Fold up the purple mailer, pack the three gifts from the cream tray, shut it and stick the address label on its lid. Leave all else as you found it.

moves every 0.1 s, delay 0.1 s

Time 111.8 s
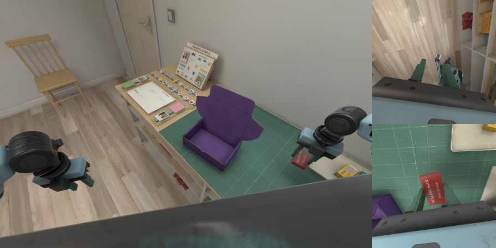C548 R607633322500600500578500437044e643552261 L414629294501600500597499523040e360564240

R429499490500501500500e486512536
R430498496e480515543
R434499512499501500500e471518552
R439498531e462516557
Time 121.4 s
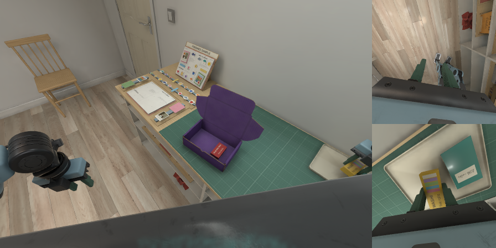C548 R672640319507600503545500411039e645549253 L414629294501600500597499523040e359564239

R446476498500495501500
R433493498500493501500e502497487
R429499498499493500500
R429499498499493500500
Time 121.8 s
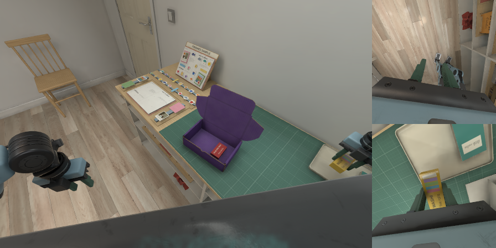C548 R649634318507600504552500415039e646546247 L414629294501600500597499523040e360564239

R430500496499493501500
R430499497500493501500
R430499497500493501500
R430499497500492500500
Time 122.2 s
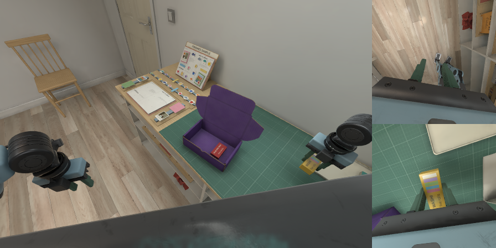C548 R618633317506600505560500420039e645547250 L414629294501600500597499523040e360564239

R431499498500492500500
R431499499499493500500
R432499501499493500500e482516547
R435498509500494500500
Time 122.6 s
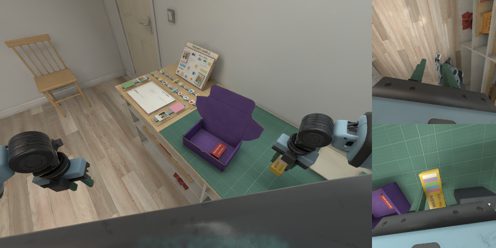C548 R583633317505600505570499429039e639555270 L414629294501600500597499523040e360564239

R439497525500495500500
R443499537500496501500
R447498545500497501500
R451501547500497500500e452509546
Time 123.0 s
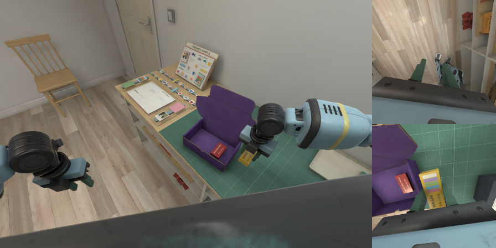C548 R560633329505600505574500433039e627561289 L414629294501600500597499523040e360564239

R453508547e450509541
R462521537501498500500e457513528
R479539521e472520513
R493544509e485520503
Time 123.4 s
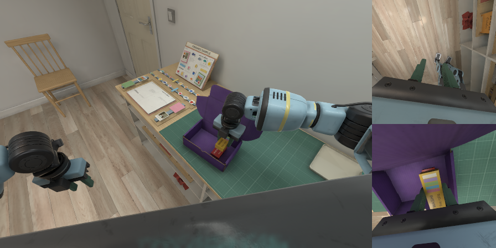C548 R542639347505600504576499435039e606566306 L414629294501600500597499523040e360564239

R500539501e492517499
R502523500
R501510500
R501503500
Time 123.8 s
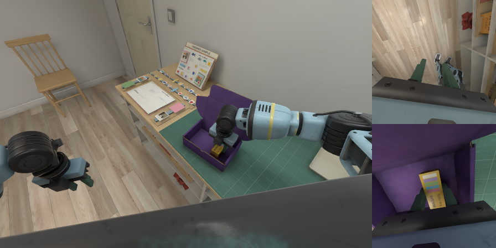C548 R541653348505600505576500435039e600573307 L414628294501600500597499523040e359564239

hold
hold
hold
R500500500500500500540
hold
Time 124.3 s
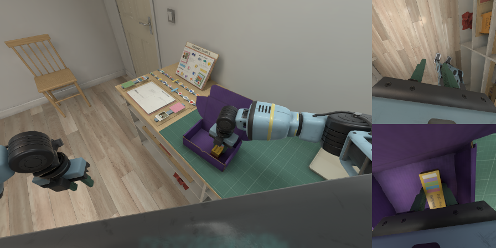C548 R541653348505600505576500435039e601573307 L414629294501600500597499523040e360564239

hold
hold
hold
hold
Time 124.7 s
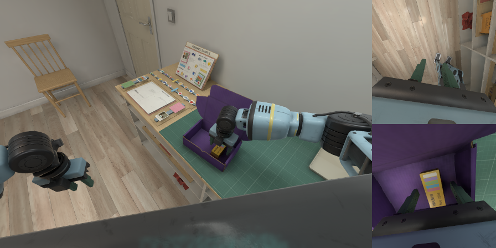C548 R541653348505600505576500435079e601573307 L414629294501600500597499523040e360564239

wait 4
R500498500
R500486500
R500473500
R500464499
R503461496
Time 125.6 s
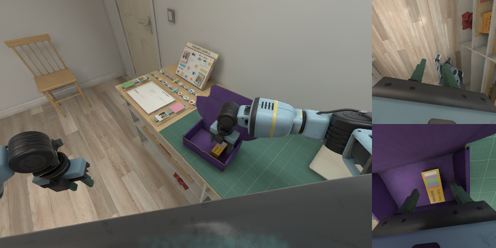C548 R541645348504600505576500435079e603569307 L414629294501600500597499523040e360564239

R515465486
R530474471e535483480
R544488458499501500500e547486467
R552500450e551489455
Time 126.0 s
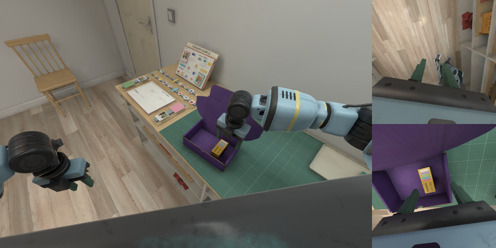C548 R548632341505600506576500435079e612564302 L414629294501600500597499523040e360564239

R557506448499501501500
R560504453499501501500
R566504465499502501500
R571503479499502501500
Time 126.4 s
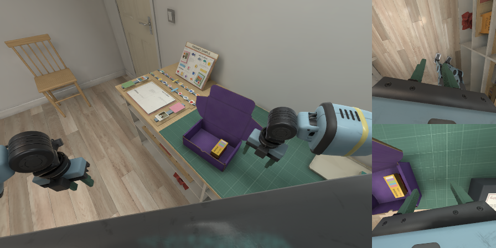C548 R576633318504600505575501434079e638556272 L414629294501600500597499523040e360564239

R574502487498502501500
R575502491
R576502493499502501500
R576502493499503501500e505487464
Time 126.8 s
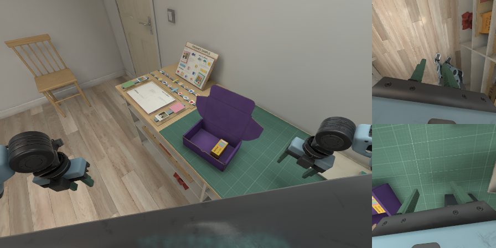C548 R605633313503600503574500432079e645548253 L414629294501600500597499523040e360564239

R576501494e503490470
R576501494500502500500e501494480
R577502493499502500500e500495488
R576502493499502500500e500500496
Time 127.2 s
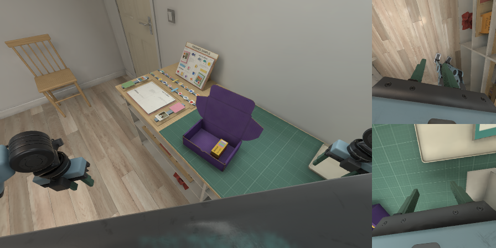C548 R643634309501600502571500429079e646543240 L414629294501600500597499523040e360564240

R575501494e500504502
R573501494500501500500
R564508494499501501500
R554514496499502500500
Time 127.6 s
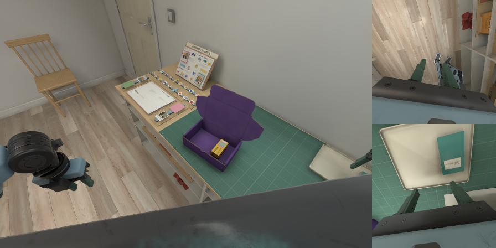C548 R672634306500600501569500428079e646545241 L414629293501600500597499523040e360564239

R538522497
R518529499
R504526500
R499513500
